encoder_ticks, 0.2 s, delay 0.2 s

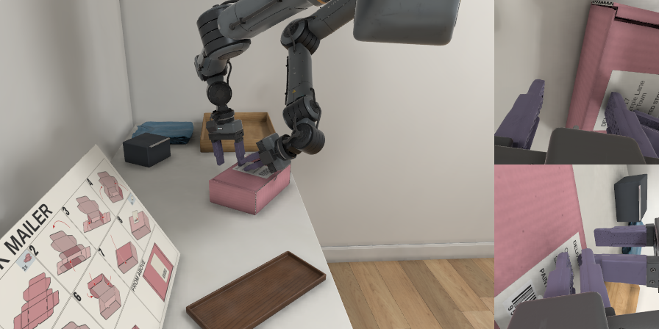R joints 59 5 -132 98 -11 -96 55, 375 -6 89, 85 -6 -52, 52 -3 85, 12. L joints 65 -6 -99 48 -75 -6 51, 444 -31 76, -18 1 -98, -98 6 18, 65. Torso joints 667. Base. Camera -82 937 535, 40 -83 -39, -90 -44 1
2717,2107,549,3158,1920,956,2670,12,2785,1982,923,2599,1194,1974,2630,65,667,0,0,2048

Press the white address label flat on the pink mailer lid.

2671,2081,520,3192,1928,877,2690,13,2777,1992,919,2618,1210,1955,2640,64,666,0,0,2048
